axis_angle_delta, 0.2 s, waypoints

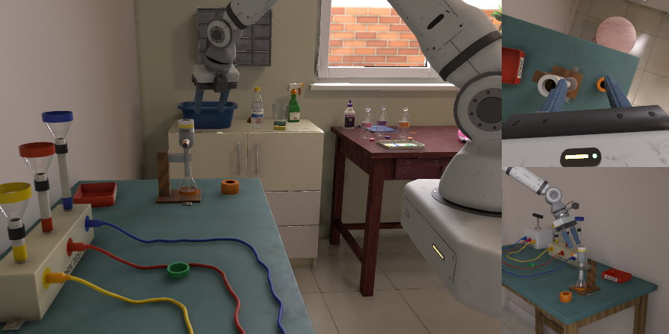R 599 -437 249, 24 -41 -88, -86 -51 0, 58. Camera 420 706 398, 5 -96 -26, -100 -6 1

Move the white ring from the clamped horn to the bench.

position: 4.1 2.2 0.3; rotation: -0.84 -0.55 0.00 7.0
